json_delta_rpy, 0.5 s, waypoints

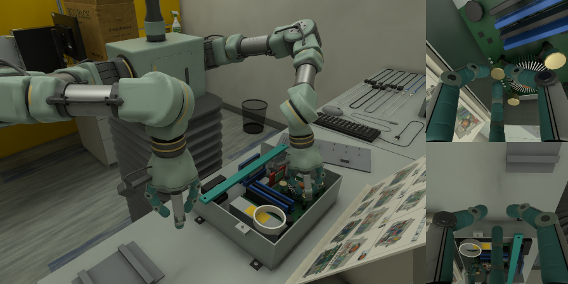R 491 -303 187, 0 0 -100, -87 49 0, 32, tips 0 -24 147, 21 12 147, -21 12 147. L 586 60 72, 23 5 -97, -97 -11 -23, 24, tips 0 20 146, 17 -11 147, -18 -10 147. Base. Camera 833 -525 587, -62 59 -51, 70 72 -2

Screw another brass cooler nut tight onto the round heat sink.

{"right": {"position": {"x": 0.0, "y": -0.1, "z": -0.1}, "thumb": {"thumb_x": 0.0, "thumb_y": -0.2, "thumb_z": 0.4}, "index": {"index_x": 0.0, "index_y": -0.1, "index_z": 0.0}, "middle": {"middle_x": 0.3, "middle_y": -0.1, "middle_z": -0.1}}, "left": {"position": {"x": 0.3, "y": -0.7, "z": 0.4}, "rotation": {"roll": -14.8, "pitch": 7.0, "yaw": 72.5}, "thumb": {"thumb_x": 0.0, "thumb_y": -2.0, "thumb_z": -1.0}, "index": {"index_x": -0.3, "index_y": 0.0, "index_z": -0.1}, "middle": {"middle_x": -0.2, "middle_y": 0.0, "middle_z": 0.0}}, "base": {"forward": 0.0, "left": -0.2, "turn_left": 0.0}}
